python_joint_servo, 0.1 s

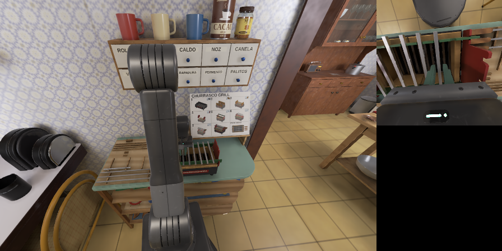R joints 6 30 109 0 41 3, 423 -107 144, 0 0 -100, 16 99 0, 18. Torso joints 494. Base. Camera -84 -20 749, 77 -18 -61, -23 -97 0
arm.servo_j([0.113, 0.524, 1.898, -0.002, 0.719, 0.046])
arm.gripper.move(0.018)
torso.move(0.494)
base.move(0.000, 0.000, 0.000)

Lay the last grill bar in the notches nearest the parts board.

arm.servo_j([0.109, 0.482, 1.884, -0.001, 0.775, 0.045])
